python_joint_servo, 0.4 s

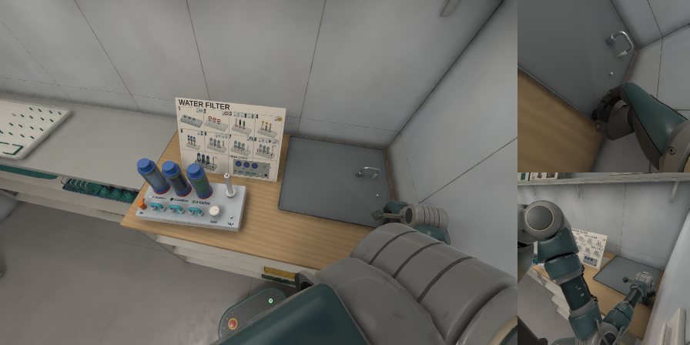R joints -38 16 52 102 29 -60 -6, 132 -571 31, -27 -6 -96, 76 -62 -17, 23, tips 15 30 123, 23 67 125, 6 68 125, -9 40 62, -21 39 56. Torso joints 830. Base. Head -27 56. Camera 113 -38 739, 50 -25 -83, -45 -89 0
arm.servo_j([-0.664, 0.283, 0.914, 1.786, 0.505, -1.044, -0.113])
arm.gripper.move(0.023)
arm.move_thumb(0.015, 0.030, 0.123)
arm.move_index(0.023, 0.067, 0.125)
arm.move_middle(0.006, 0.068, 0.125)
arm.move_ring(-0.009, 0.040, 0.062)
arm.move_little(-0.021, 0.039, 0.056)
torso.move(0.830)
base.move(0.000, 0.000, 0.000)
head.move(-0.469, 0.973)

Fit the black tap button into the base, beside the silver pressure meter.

arm.servo_j([-0.646, 0.283, 0.897, 1.913, 0.453, -1.163, -0.034])
arm.gripper.move(0.008)
arm.move_thumb(0.016, 0.041, 0.121)
arm.move_index(0.022, 0.061, 0.124)
arm.move_middle(0.006, 0.061, 0.123)
arm.move_ring(-0.010, 0.040, 0.059)
arm.move_little(-0.021, 0.040, 0.053)
head.move(-0.468, 0.972)
